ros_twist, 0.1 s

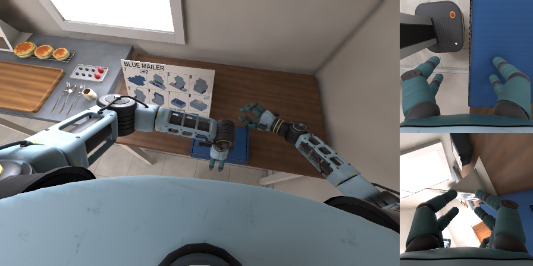R 492 -156 933, 51 80 -30, -41 -8 -91, 29, tips 18 -23 131, 19 23 131, -19 23 131, -19 -23 131. L 291 -50 877, -7 0 -100, 100 -6 -7, 90, tips 19 53 131, 19 -53 131, -19 -53 131, -19 53 131. Base. Head 6 66. Camera 112 5 1520, 40 4 -91, 11 -99 0

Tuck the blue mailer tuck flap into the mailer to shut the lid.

right_twist: {linear: {x: 0.000, y: 0.000, z: 0.000}, angular: {x: 0.00, y: 0.00, z: 0.00}}
right_gripper: {position: 0.030}
right_thumb: {thumb_x: 0.000, thumb_y: 0.000, thumb_z: 0.000}
right_index: {index_x: 0.000, index_y: 0.000, index_z: 0.000}
right_middle: {middle_x: 0.000, middle_y: 0.000, middle_z: 0.000}
right_ring: {ring_x: 0.000, ring_y: 0.000, ring_z: 0.000}
left_twist: {linear: {x: -0.002, y: -0.001, z: -0.008}, angular: {x: 0.00, y: 0.00, z: 0.00}}
left_gripper: {position: 0.090}
left_thumb: {thumb_x: 0.000, thumb_y: 0.000, thumb_z: 0.000}
left_index: {index_x: 0.000, index_y: 0.000, index_z: 0.000}
left_middle: {middle_x: 0.000, middle_y: 0.000, middle_z: 0.000}
left_ring: {ring_x: 0.000, ring_y: 0.000, ring_z: 0.000}
cmd_vel: {linear: {x: 0.000, y: 0.000}, angular: {z: 0.00}}
head: {pan: 0.00, tilt: 0.00}
